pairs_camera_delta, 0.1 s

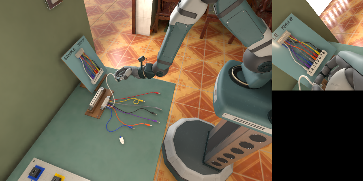R -111 -60 783, -87 49 -10, -34 -43 84, 0, tips 18 36 106, 19 55 108, 6 46 62. Base. Camera 704, 1 -62 -78

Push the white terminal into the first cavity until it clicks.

position x=-25 y=+13 z=-8 rotation rx=+4.5 ry=-7.6 rz=+2.3 thumb thumb_x=+0 thumb_y=+4 thumb_z=-2 index index_x=+1 index_y=-5 index_z=-3 middle middle_x=+0 middle_y=+0 middle_z=+0
